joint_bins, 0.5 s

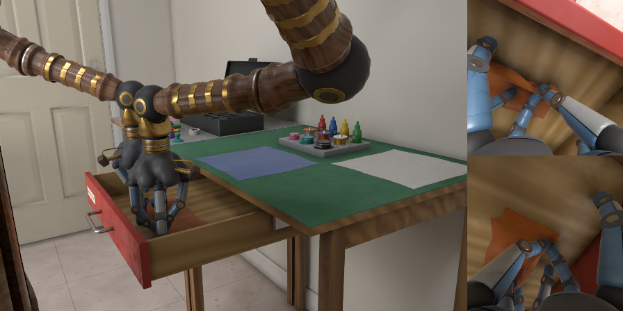R joints -9 55 -103 96 53 -83 -41, 318 247 737, 0 0 -100, -88 47 0, 0, tips 0 -2 177, 116 0 177, 0 16 177, -116 0 177. L joints 97 72 -135 127 45 -69 18, 345 413 737, 0 0 -100, -88 47 0, 0, tips 0 -3 178, 116 0 177, 0 -22 177, -116 0 177. Torso joints 385. Base. Camera -70 -560 1134, 58 78 -26, 80 -60 -3

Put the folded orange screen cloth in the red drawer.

128 127 128 128 128 127 130 4 128 116 131 138 128 123 128 137 130 118 128 123 128 129 128 128 129 129 125 8 128 142 132 139 128 122 128 122 130 117 128 122 128 128 128 128
